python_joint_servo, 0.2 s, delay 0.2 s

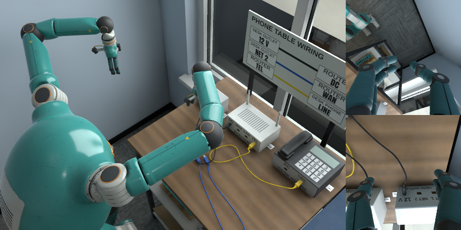R joints 120 44 -79 76 98 -90 -31, 588 -59 75, 0 1 -100, 0 100 1, 126, tips 0 -74 146, 12 73 147, -12 73 147. L joints 137 103 -100 115 -72 89 94, 438 364 134, 0 -1 -100, 56 83 -1, 28, tips 0 23 146, 12 -22 147, -12 -22 146. Torso joints 362. Base. Camera -48 -783 1175, 37 54 -76, 78 -62 -7
right.servo_j([2.100, 0.761, -1.370, 1.320, 1.705, -1.563, -0.550])
right.gripper.move(0.126)
right.move_thumb(0.000, -0.074, 0.146)
right.move_index(0.012, 0.073, 0.147)
right.move_middle(-0.012, 0.073, 0.147)
left.servo_j([2.399, 1.801, -1.748, 2.002, -1.256, 1.548, 1.633])
left.gripper.move(0.028)
left.move_thumb(0.000, 0.023, 0.146)
left.move_index(0.012, -0.022, 0.147)
left.move_middle(-0.012, -0.022, 0.146)
torso.move(0.362)
base.move(0.000, 0.000, 0.000)

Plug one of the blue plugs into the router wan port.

right.servo_j([2.094, 0.795, -1.364, 1.376, 1.697, -1.560, -0.581])
right.gripper.move(0.107)
right.move_thumb(0.000, -0.062, 0.145)
right.move_index(0.012, 0.062, 0.147)
right.move_middle(-0.012, 0.062, 0.147)
left.servo_j([2.399, 1.801, -1.747, 2.002, -1.255, 1.548, 1.634])
left.move_thumb(0.000, 0.024, 0.146)
left.move_index(0.012, -0.022, 0.146)
